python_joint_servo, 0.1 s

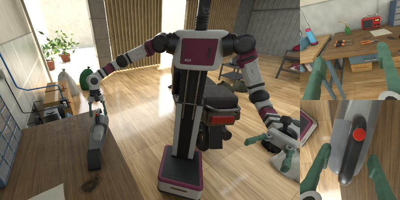R joints -9 66 56 -92 64 113, 311 -557 125, 22 11 -97, 44 -90 0, 73. L joints 9 27 67 -58 52 -97, 529 244 245, 72 -69 -7, -69 -72 9, 100. Torso joints 887. Camera 952 -35 639, -84 -24 -48, -26 96 -1
right.servo_j([-0.151, 1.145, 0.983, -1.605, 1.110, 1.976])
right.gripper.move(0.073)
left.servo_j([0.163, 0.471, 1.167, -1.020, 0.904, -1.688])
left.gripper.move(0.100)
torso.move(0.887)

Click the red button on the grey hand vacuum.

right.servo_j([-0.137, 1.124, 0.963, -1.625, 1.102, 1.961])
right.gripper.move(0.046)
left.servo_j([0.163, 0.470, 1.167, -1.020, 0.904, -1.689])
